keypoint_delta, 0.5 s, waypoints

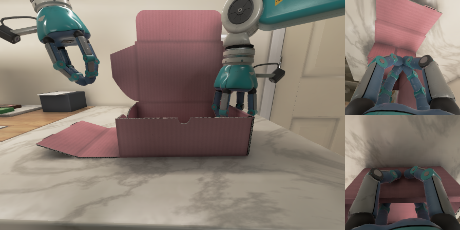R 134 105 318, 0 100 -1, -71 -1 -71, 11, tips 0 -12 121, 13 0 121, 0 12 121, -13 0 121. L -182 8 317, 28 96 4, -86 23 46, 2, tips 0 8 121, 8 0 121, 0 -7 121, -8 0 121. Base. Head 6 15. Camera 144, 0 26 97, 100 0 0

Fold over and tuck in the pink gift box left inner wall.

R500499500492500492507501508t500513493i480500488m500481489r520500488 L398568509570475482578453502t500503502i503500502m500497501r497500502 B500500500
